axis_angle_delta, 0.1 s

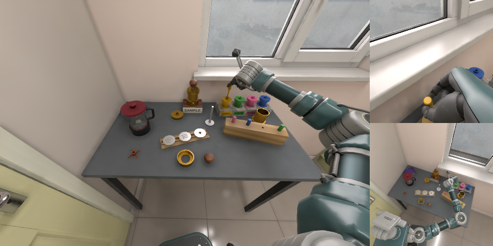R 692 -411 194, 64 20 -74, 32 -95 2, 5, tips 15 33 124, 16 60 125, 6 45 63, -10 43 56, -22 42 51. Base. Head -13 44. Camera 133 -23 516, 70 -16 -70, -22 -97 0

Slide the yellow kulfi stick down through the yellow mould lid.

position: 0.0 0.0 0.0; rotation: -0.67 -0.58 -0.46 0.1; gripper: 0.0; thumb: 0.0 0.4 -0.1; index: 0.0 -0.4 -0.1; middle: 0.0 0.0 0.2; ring: 0.0 -0.1 0.1; little: 0.1 -0.1 0.1
base: 0.0 0.0 0.0
